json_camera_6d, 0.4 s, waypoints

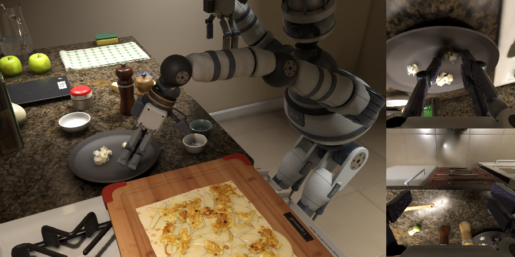R 78 -251 1078, 1 85 52, 40 48 -78, 120. L -147 63 854, -48 81 34, 2 39 -92, 36. Camera 529, -1 -85 -52
{"right": {"position": [0.078, -0.251, 1.078], "rotation": [0.916, -0.218, 0.336, 0.400, 0.476, -0.783], "gripper": 0.120}, "left": {"position": [-0.147, 0.063, 0.854], "rotation": [0.877, 0.435, 0.205, 0.020, 0.393, -0.919], "gripper": 0.036}}

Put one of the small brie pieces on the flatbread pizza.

{"right": {"position": [0.078, -0.250, 1.078], "rotation": [0.916, -0.218, 0.336, 0.400, 0.476, -0.783], "gripper": 0.120}, "left": {"position": [-0.100, 0.056, 0.877], "rotation": [0.907, 0.409, -0.104, -0.290, 0.425, -0.857], "gripper": 0.036}}
